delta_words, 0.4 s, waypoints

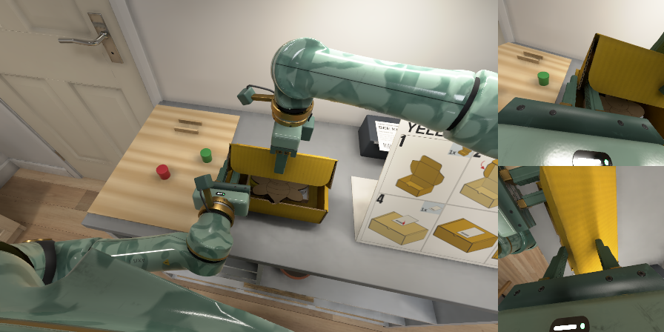R 70 402 313, -1 100 0, 21 0 98, 53. L -40 454 323, 15 20 97, 99 -2 -15, 16. Base. Head 20 54. Camera 568, 0 81 58, 100 0 0

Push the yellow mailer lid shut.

R left 1 down 1 tipaway 0 close 2 L left 1 up 1 near 5 tipaway 0 open 1 E499500
